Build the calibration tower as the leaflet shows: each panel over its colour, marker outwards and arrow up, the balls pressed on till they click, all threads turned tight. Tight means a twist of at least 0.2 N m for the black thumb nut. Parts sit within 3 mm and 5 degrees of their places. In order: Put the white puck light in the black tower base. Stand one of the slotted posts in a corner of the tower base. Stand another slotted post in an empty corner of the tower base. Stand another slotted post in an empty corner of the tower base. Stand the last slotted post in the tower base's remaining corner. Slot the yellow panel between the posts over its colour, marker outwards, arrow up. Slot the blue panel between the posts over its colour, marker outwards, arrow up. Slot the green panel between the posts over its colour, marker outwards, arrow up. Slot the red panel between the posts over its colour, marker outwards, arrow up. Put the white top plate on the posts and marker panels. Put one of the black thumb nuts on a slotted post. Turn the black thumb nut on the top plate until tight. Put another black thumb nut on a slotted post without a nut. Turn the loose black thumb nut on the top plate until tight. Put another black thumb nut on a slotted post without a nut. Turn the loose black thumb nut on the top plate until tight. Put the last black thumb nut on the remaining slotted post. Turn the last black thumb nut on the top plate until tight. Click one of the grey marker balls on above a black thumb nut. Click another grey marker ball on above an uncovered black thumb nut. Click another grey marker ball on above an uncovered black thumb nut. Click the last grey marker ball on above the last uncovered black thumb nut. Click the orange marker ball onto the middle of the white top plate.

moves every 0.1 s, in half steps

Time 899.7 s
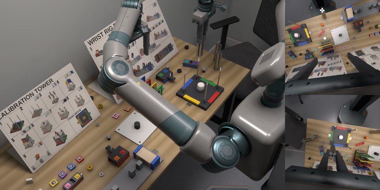C546 R565752584500600500437500422025e650690587 L486744541500600500426500432128e474691458

R501514497
R501512497
R501512497
hold
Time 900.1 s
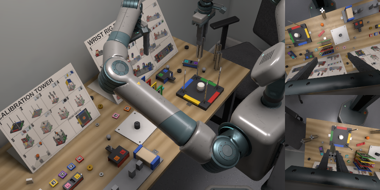C546 R565754584500600500437500422025e650691588 L486744541500600500426500432128e474691458

hold
hold
R501498497
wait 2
R501522497
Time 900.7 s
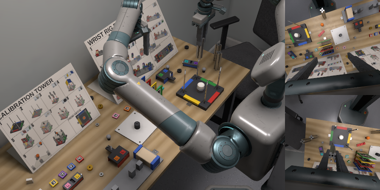C546 R565755584500600500437500422025e650692588 L486744541500600500426500432128e474691458

R501548497e496520509
R502580499e495532515
R502600499e492542518
R501612497e492550521
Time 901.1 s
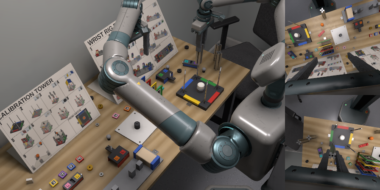C546 R565767585501600500437500422025e650696590 L486744541500600500426500432128e474691458

R501616497e490554522
R501612497e489554520
R501602497e487548517
R501580497e489538513
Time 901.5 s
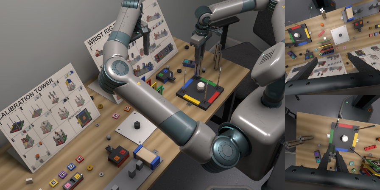C546 R565784585501600500437500422025e649705593 L486744541500600500426500432128e474691458

R499552498e491524508
hold
R501510497
hold
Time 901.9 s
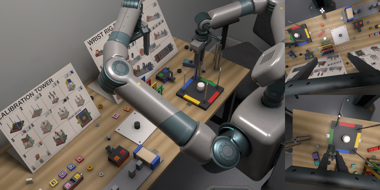C546 R565792584500600500437500422025e648707594 L486744541500600500426500432128e474691458

hold
hold
hold
R502506499
